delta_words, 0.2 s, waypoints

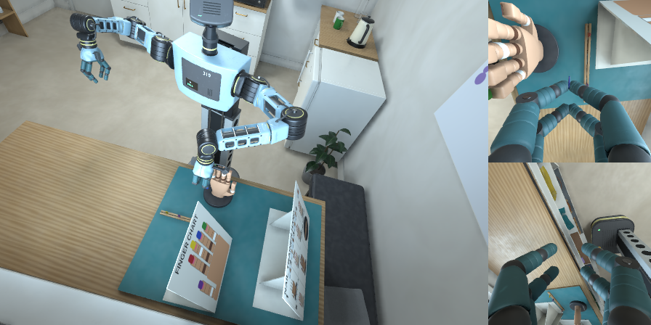R -558 760 993, 3 98 -21, 58 15 80, 31, tips 19 -24 131, 19 24 131, -19 23 131, -19 -24 131. L -36 832 520, -4 100 -8, -28 -9 -96, 0, tips 18 6 131, 19 -7 131, -19 -6 130, -19 5 130. Base. Camera 1051, 12 79 60, 99 -15 0

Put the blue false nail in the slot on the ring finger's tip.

R right 0 tipaway 0 open 1t500499500i500500500m500499499r500500500 L right 33 up 56 away 72 tipaway 3 cw 2 tipright 2t500490495i500517492m500513493r500487493 B500500501
